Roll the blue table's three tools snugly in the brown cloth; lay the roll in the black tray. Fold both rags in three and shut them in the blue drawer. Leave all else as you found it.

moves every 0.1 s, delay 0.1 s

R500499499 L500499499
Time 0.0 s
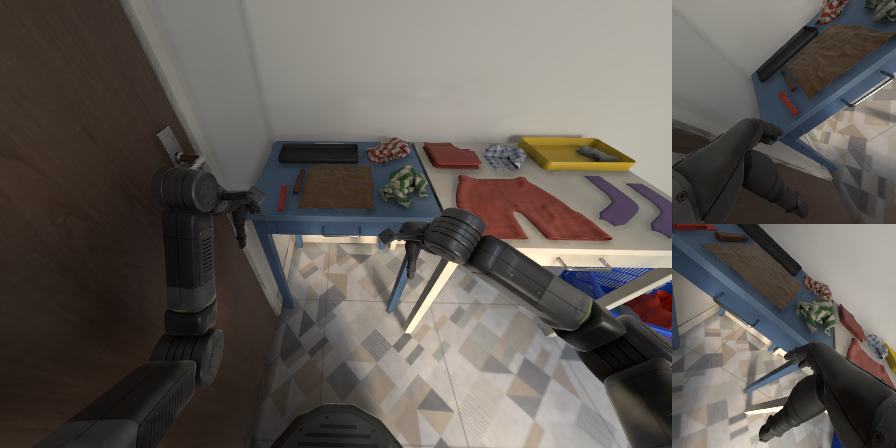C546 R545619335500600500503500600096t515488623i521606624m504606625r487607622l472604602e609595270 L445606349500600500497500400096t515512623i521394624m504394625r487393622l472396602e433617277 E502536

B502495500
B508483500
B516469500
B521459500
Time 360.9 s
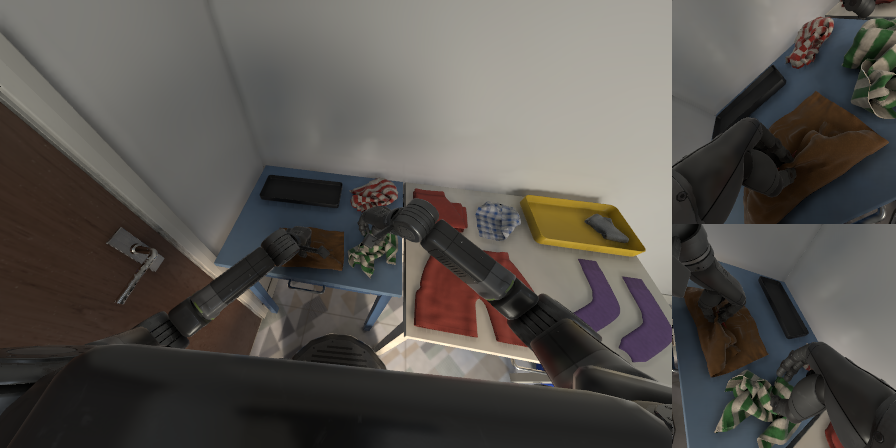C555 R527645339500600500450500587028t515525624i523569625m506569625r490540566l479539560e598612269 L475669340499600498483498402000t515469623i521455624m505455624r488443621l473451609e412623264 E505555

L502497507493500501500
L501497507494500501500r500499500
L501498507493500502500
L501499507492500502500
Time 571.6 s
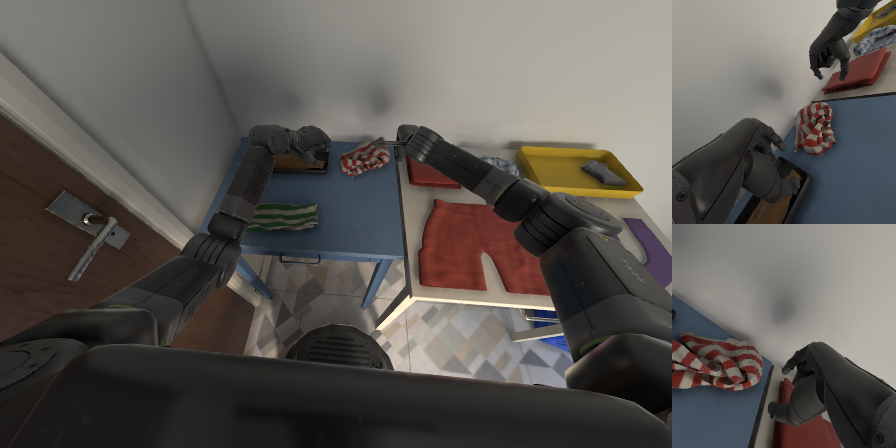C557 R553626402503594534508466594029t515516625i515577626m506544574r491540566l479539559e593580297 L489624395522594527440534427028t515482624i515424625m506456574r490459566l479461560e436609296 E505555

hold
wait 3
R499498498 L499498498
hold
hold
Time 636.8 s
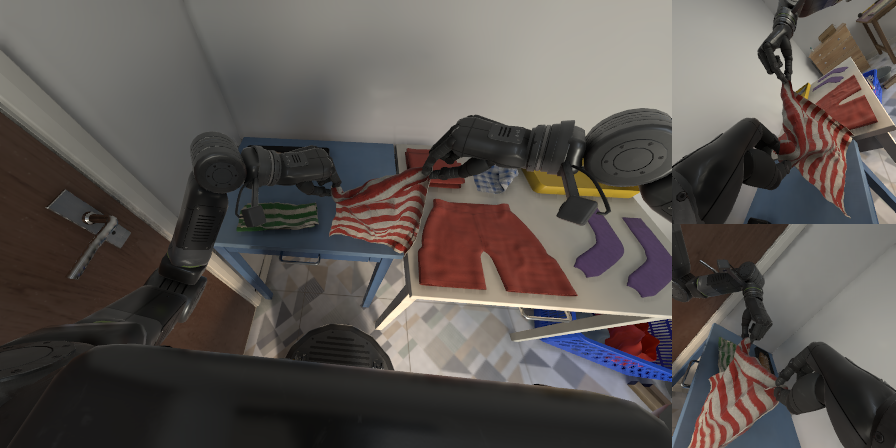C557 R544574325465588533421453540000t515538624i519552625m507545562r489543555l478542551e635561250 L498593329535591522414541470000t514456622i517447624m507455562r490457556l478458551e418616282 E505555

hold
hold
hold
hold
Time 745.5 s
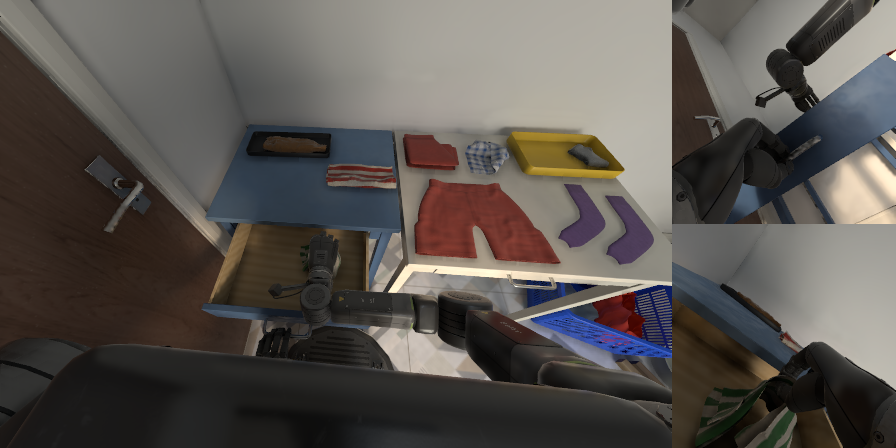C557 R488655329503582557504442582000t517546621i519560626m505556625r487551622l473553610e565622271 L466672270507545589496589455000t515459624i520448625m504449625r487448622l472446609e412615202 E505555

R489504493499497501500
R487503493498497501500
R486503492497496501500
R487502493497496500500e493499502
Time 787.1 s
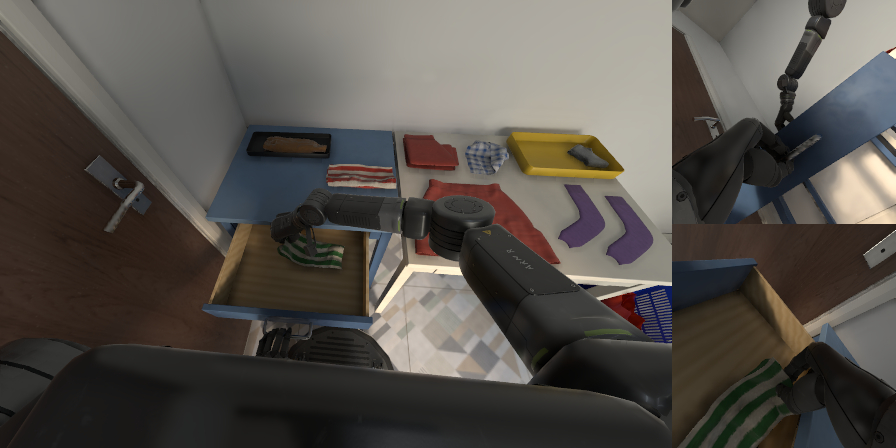C557 R463658335499599516400500497000t515543622i516559626m504556625r487551621l472554609e556587303 L466673271506545589494589455000t516459624i521450625m505454623r488450622l472446609e412616202 E505555

R490510502500502500500e485513493
R486515502499502500500e480520488
R486515503499502500500e480520487
R486515502500502500500e478514489
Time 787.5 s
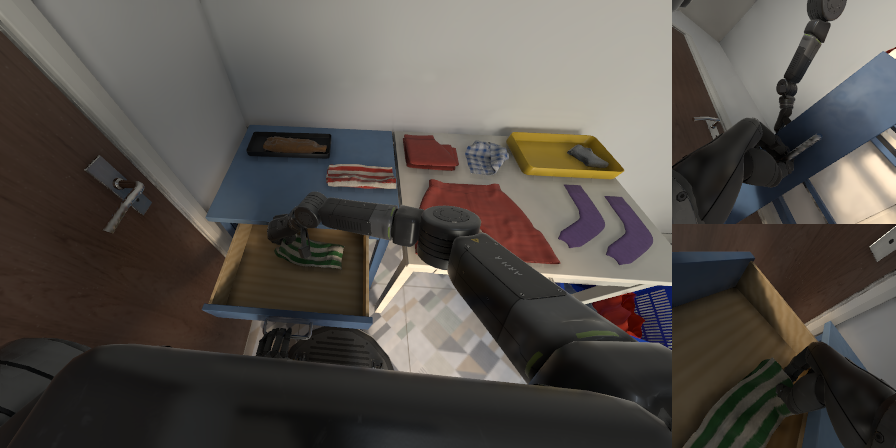C557 R459663336500599515400500499000t515543622i516559626m504556625r487551621l472554609e552591301 L467673271506545589494589455000t516459624i521450625m505454623r488450622l472446609e412616202 E505555

R486514502501502500500
R489510502501502500500
R491508501
R492506501500501500500
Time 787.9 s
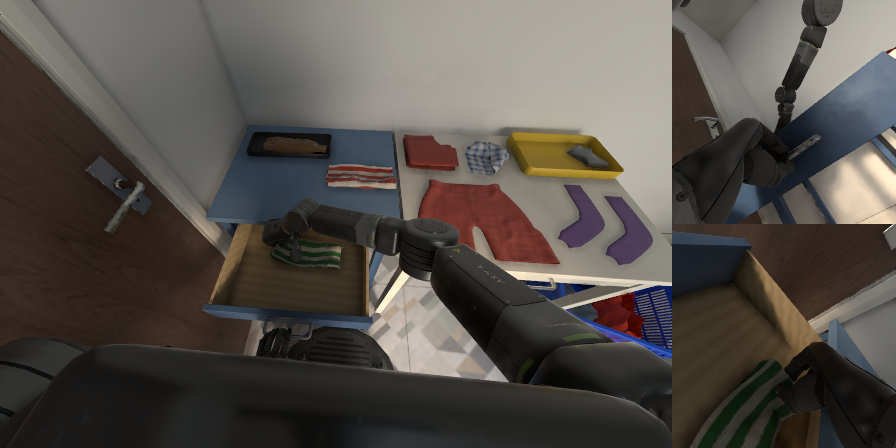C557 R454668337501599515400500501000t515543622i516559626m504556625r487551621l472554609e544596297 L467673271506545589494589455000t516459624i521450625m505454623r488450622l472446609e412616202 E505555

R492506501500501500500 Lt503470485r500502499l501505498
R492506501
R493506501500501500500
R496504500
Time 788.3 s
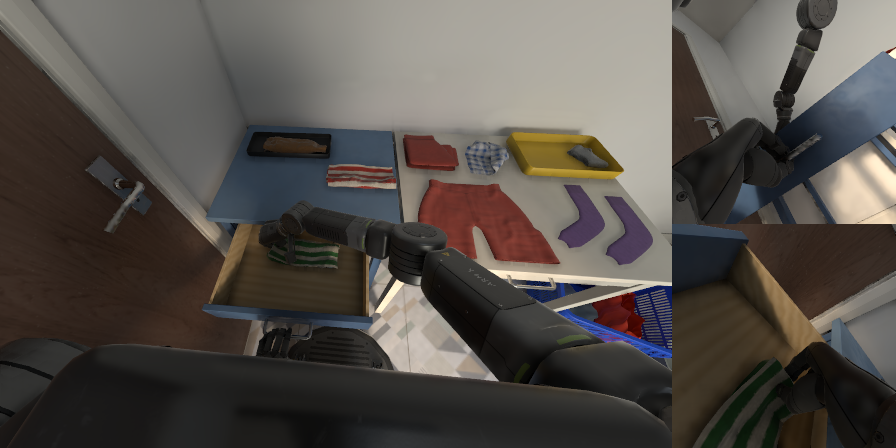C557 R451671337501599515400501502000t515543622i516559626m504556625r487551621l472554609e538596295 L467673271506545589494589455000t516459624i521450625m505454623r487450622l472446608e412616202 E505555

hold
hold
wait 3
R499499501t504523488i503480492m500493497r500503501l500502500
R497499501t502504498i504493497m500504500r500512501l498511501
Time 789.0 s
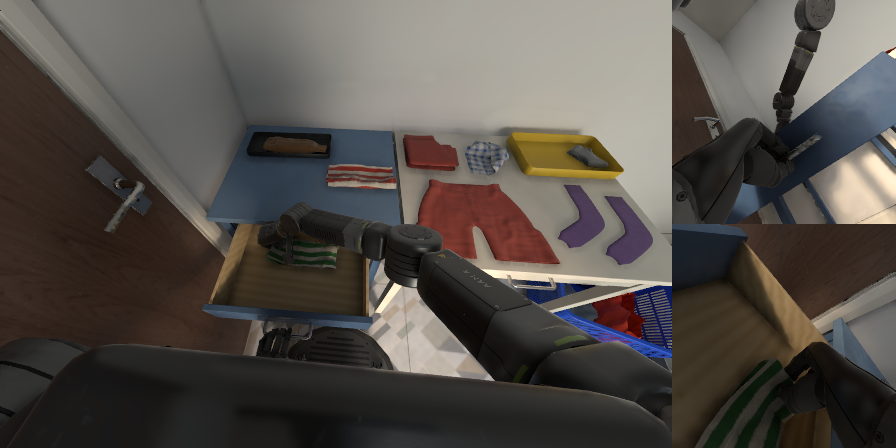C557 R450671337501599515400501503000t515543622i516559626m504556625r487551621l472554609e536597294 L467673271506545589494589455000t516459624i521450625m505454623r487450622l472446608e412616202 E505555

R496499501500500501500t500481503i504511500m500514501r500517501l499519501
R496499500t500473503i503518500m500519500r501519500l500518500
R496499500t499473502i502519500m500515500r501512499
R496499500t500487500i501509500m500508500r500509499l501508499
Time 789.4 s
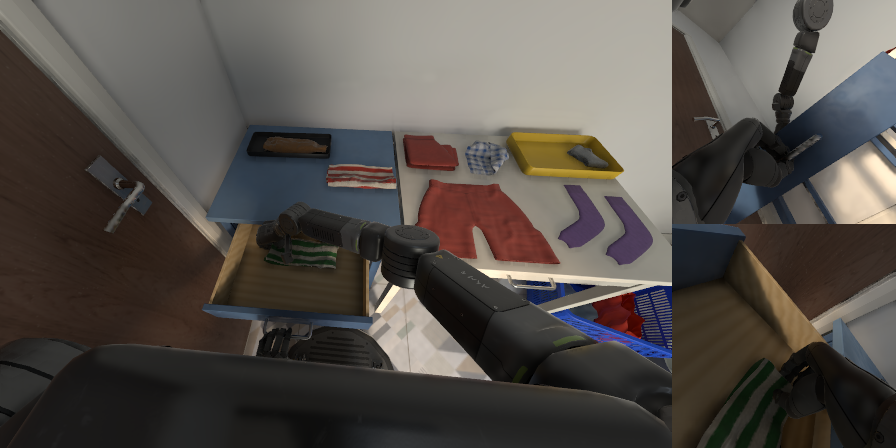C557 R449672337501599515400500503026t515528624i520569625m504570625r487569622l471571610e535597294 L467673271506545589494589455000t516459624i521450625m505454623r487450622l472446608e412616202 E505555

R496499501t500497500
R497499501
R496499501r500501500
R497499501501500500500
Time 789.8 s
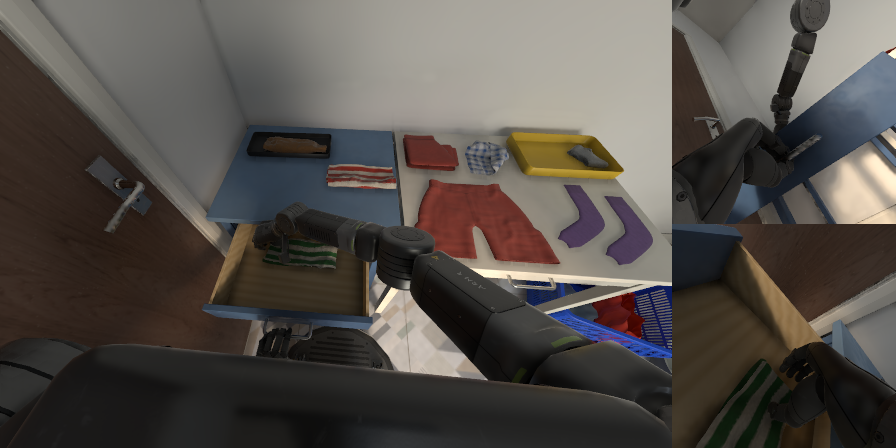C557 R447671337500599515400500503046t515516625i521578625m504577625r487577622l472579609e532596293 L467673271506545589494589455000t516459624i521450625m505454623r487450622l472446608e412616202 E505555

hold
hold
R501498501 Lm500507495
R501496500
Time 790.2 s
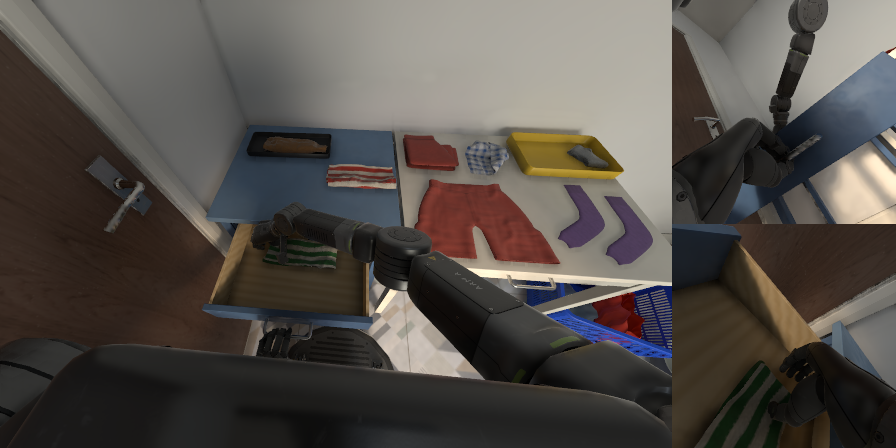C557 R446671337500599516400500503046t515516625i521578625m504577625r487577622l472579609e531596293 L467673271506545589494589455000t516459624i521450625m505454623r487450622l472446608e412616202 E505555

R502490498 Lt504470485m498505497r501503499l503505498
R503483496e514501505
R503479496
R503477496 Lt503470485m501506496l502504499
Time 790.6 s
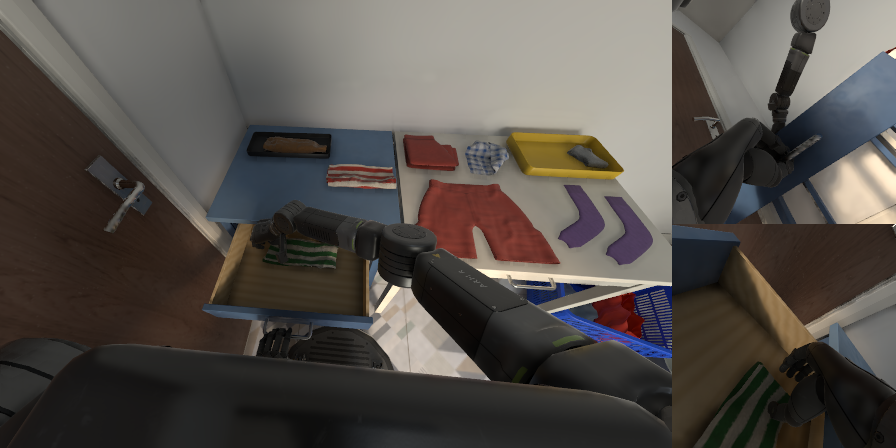C557 R446668337500599516400500503046t515516625i521578625m504577625r487577622l472579609e534596294 L467673271506545589494589455000t515458624i521450625m504454623r487450622l473446608e412616202 E505555

R503477496
R505477496t500498500i500501500m500502500r500502500l500503500
R511478494499500500500
R519478494498501500500r500502500 Lm502507495l501504498
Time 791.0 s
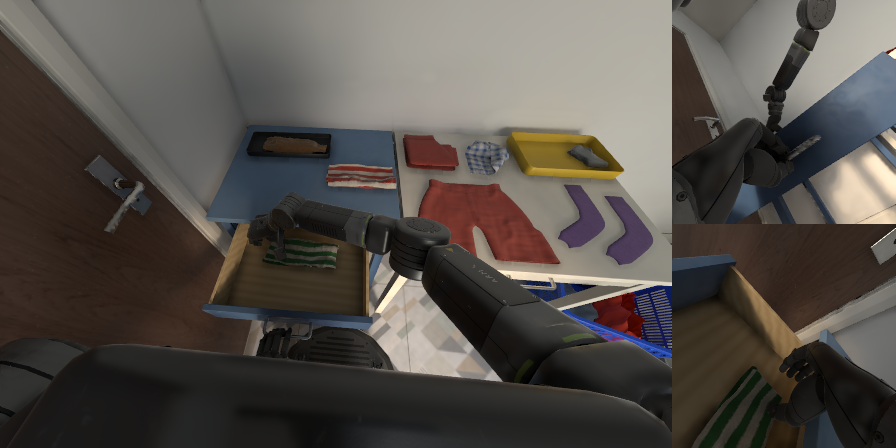C557 R447659335500599516400500503047t515516625i521578625m504578625r487578621l472580609e540594297 L467673271506545589495589455000t515458624i521450625m503454623r488450622l473446609e412616202 E505555

R524478493498502501500i500501500
R526478493498502501500
R526478493
R525478493498501500500
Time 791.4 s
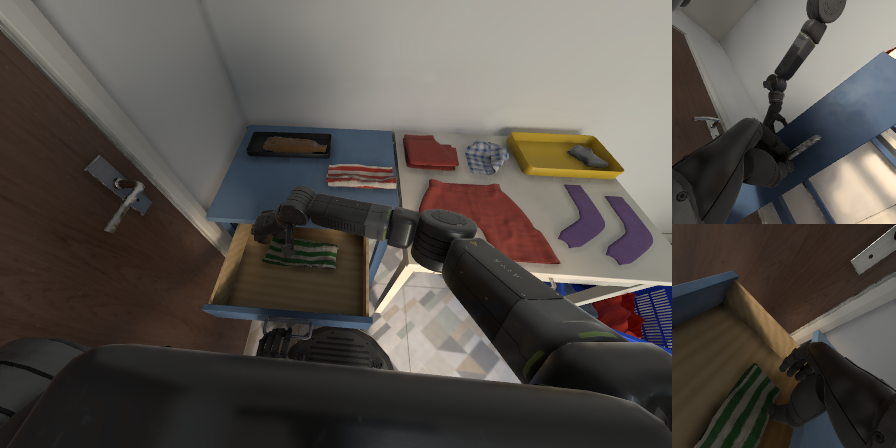C557 R455651332500599514400499505049t515515625i521579625m504579625r487580621l472582609e552593300 L467673271506545589495589455000t515458624i521450625m504454623r488450622l472446608e412616202 E505555

R525478493498502500500
R525478493498502499500
R525478493498501499500e527489504
R524479493498501500500e525489503 Lr500502499l500503499
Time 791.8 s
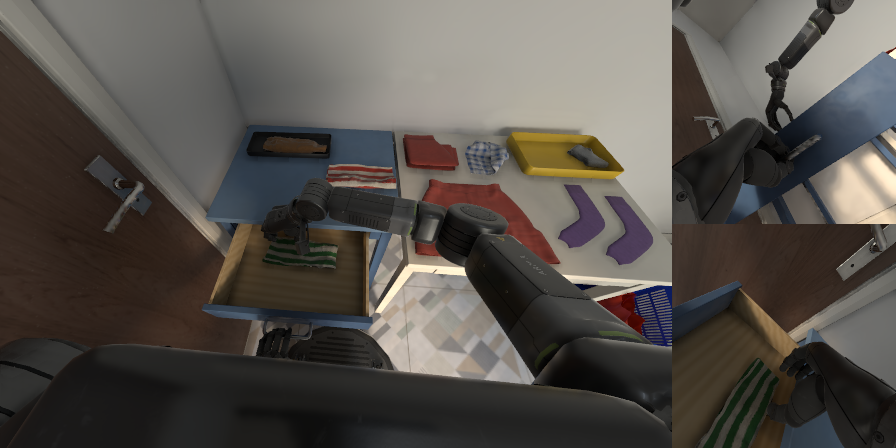C557 R465642329500599512400499507050t515515625i521579625m504579625r487580621l472582609e563590301 L467673271506545589495589455000t515458624i521450625m504454623r488450622l472446608e412616202 E505555

R516487496
R507494498
hold
hold
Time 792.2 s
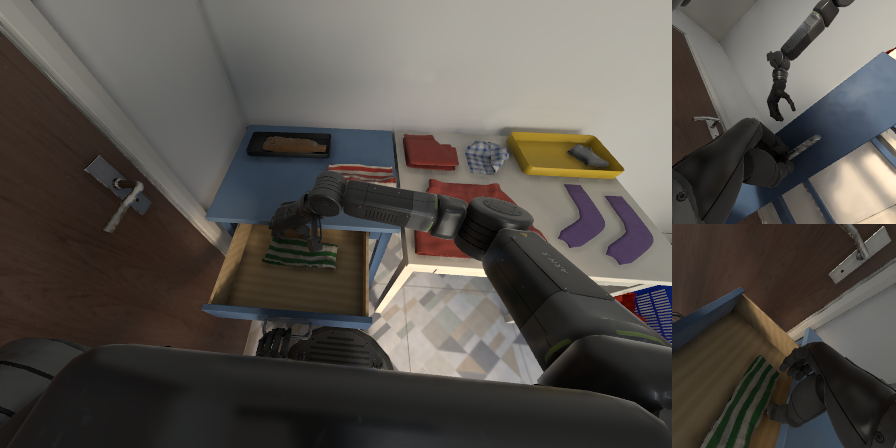C557 R471637327500599511400499508050t515515625i521579625m504579625r487580621l472582609e570587302 L466673271506545589495589455000t515458624i521450625m504454623r487450622l472446608e412616202 E505555

hold
hold
R510496510499507500500t500503500i500497500m500497500r500497500l500497500
R519493520498515501500t500509500i500492500m500492500r500492500l500492500
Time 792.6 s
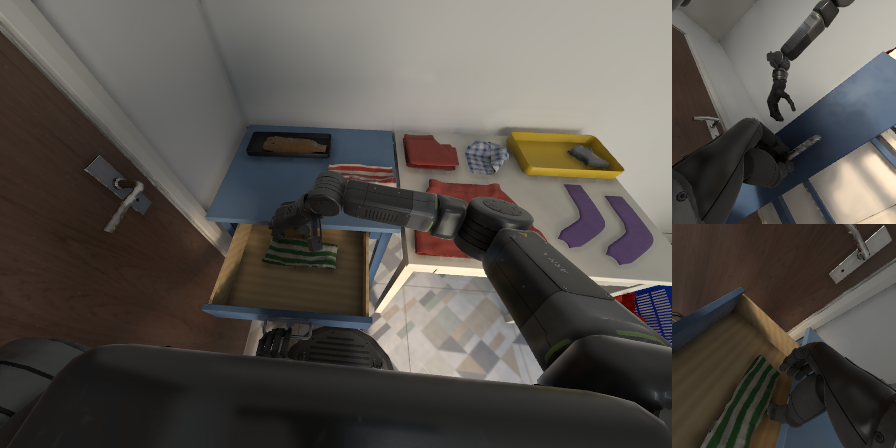C557 R471637327500599511400500508049t515515625i521579625m504579625r487580621l472582609e570587302 L466673271506545589495589455000t515458624i521450625m504454623r487450622l472446608e412616202 E505555

R525492528498519501500t500512500i500488500m500488500r500488500l500488500
R524492526497519502500t500511500i500489500m500489500r500489500l500489500
R523492526497519501500t501509498i500495499m500498499r500494500
R524492527498520501500t500501500i500498500m500498500r500499500l501498500
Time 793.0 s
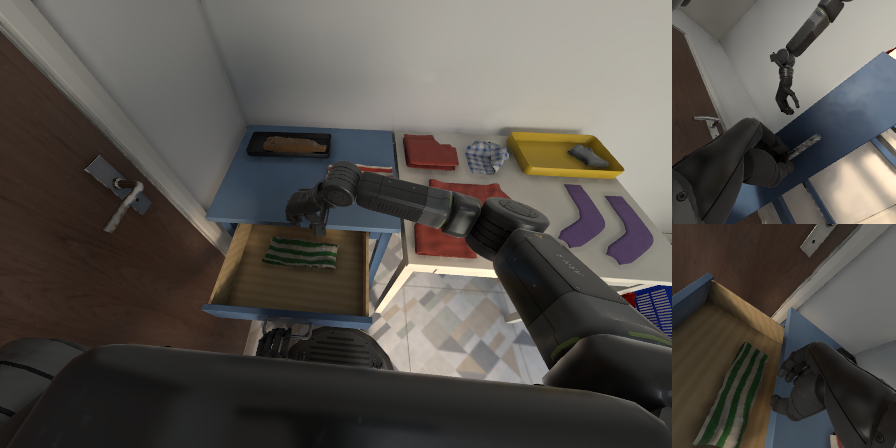C557 R480634337501600507405499533024t515527625i521566625m504567625r487567622l472569609e575587301 L466673271506545589495589455000t515458624i521450625m504454623r487450622l472446608e412616202 E505555

R524492526498519501500t500503499i500498500m500498500r500499500l501499500
R524492526498519501500t501514496i500491498m500494499l500499500
R524492526498519501500t500501500i500499500m500499500
R524492527498519501500t500507498i500496499m500498499r500499500 Lm501508495l500504499
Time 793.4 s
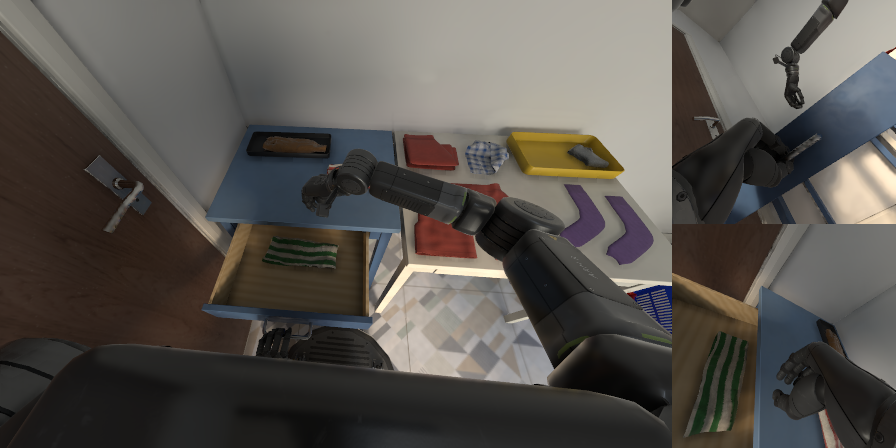C557 R489631347501600503417499556010t516537622i521560624m504563625r487565622l472567609e580586300 L466673271506545589495589455000t515458624i521450625m504454623r487450622l472446608e412616202 E505555

R524492527498519501500t499492502i500504501m500501501
R523493526498519501500t499494502e505493501
R523498527498519501500
R522503528499519501500
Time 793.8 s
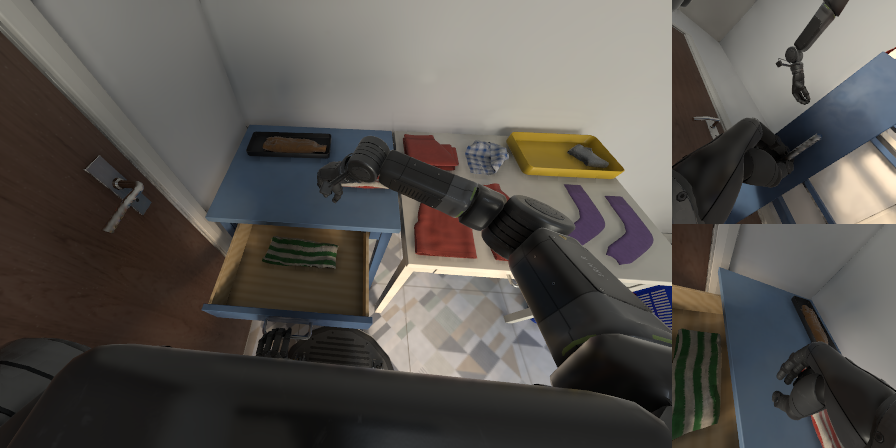C557 R498628358500600500435500576018t515530624i521564625m504564625r487565622l472567609e582585300 L466673271506545589494589455000t515458624i521450625m504454623r487450622l472446608e412616202 E505555

R522508529499519501500
R521508529500519501500
R521507530500519501500
R521507530500519501500
